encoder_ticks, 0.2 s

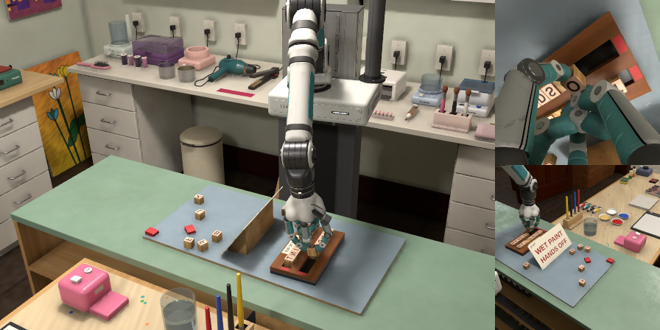R joints -14 48 89 11 41 101, 640 172 73, 1 13 -99, -10 -99 -13, 18, tips 0 -26 148, -14 4 118, 7 10 148, -7 11 148, 20 7 91. Torso joints 723. Base. Camera 1795 496 927, -82 -34 -46, -37 93 -4
1893,2599,3060,2170,2512,3201,18,0,-26,148,-14,4,118,7,10,148,-7,11,148,20,7,91,723,0,0,2048

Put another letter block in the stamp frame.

1895,2599,3061,2171,2511,3198,3,0,-19,145,-17,5,115,4,4,144,-5,7,146,20,7,93,723,0,0,2048
